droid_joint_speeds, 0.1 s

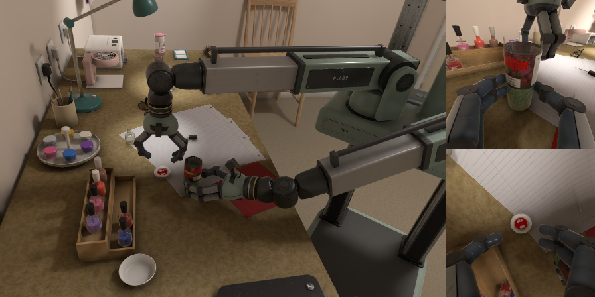R joints 41 90 223 0 -90 -165, 535 -594 59, 0 0 -100, -56 83 0, 55, tips 0 -37 134, 12 35 135, -12 35 135. L joints -43 71 213 95 -33 -15, 538 -474 44, 22 -95 -22, -97 -22 0, 39, tips 0 28 145, 12 -28 146, -12 -28 146. Torso joints 544. Camera 1099 -67 656, -70 -41 -58, -55 83 8

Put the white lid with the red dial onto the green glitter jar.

[-0.01, -0.15, 0.000, 0.00, 0.14, 0.01, 0.56, 0.000, 0.000, 0.000, 0.000, 0.000, 0.000, 0.000, 0.000, 0.000, 0.00, 0.00, 0.000, 0.00, 0.00, 0.00, 0.81, 0.000, 0.000, 0.000, 0.000, 0.000, 0.000, 0.000, 0.000, 0.000, -0.001]
